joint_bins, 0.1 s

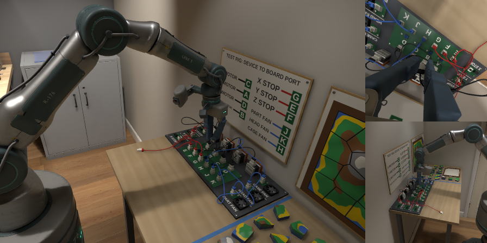R joints -26 39 81 -3 55 -13, 622 277 126, 9 0 -100, -65 76 -6, 15. Torso joints 159. Base. Camera 431 -500 628, 9 87 -49, 100 -8 5

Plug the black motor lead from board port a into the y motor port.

128 131 126 135 113 132 0 128 128 128 128
